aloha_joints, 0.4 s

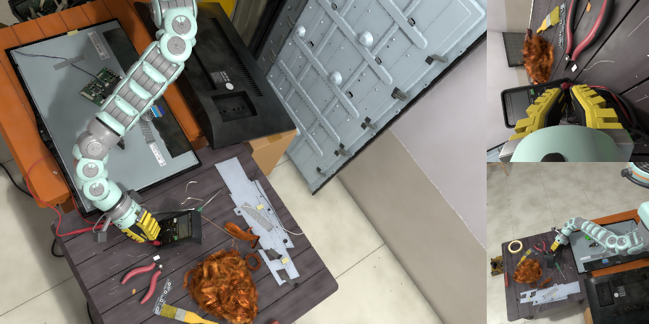R joints 14 21 25 -1 77 -27 -40, 655 -267 35, 72 35 -59, -35 -55 -76, 6. Torso joints 238. Camera 911 -414 1120, -25 38 -89, 54 82 20
[0.252, 0.362, 0.439, -0.017, 1.337, -0.477, -0.701, 0.07, 0.238]

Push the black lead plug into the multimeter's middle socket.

[0.212, 0.359, 0.447, -0.026, 1.364, -0.467, -0.718, 0.01, 0.238]
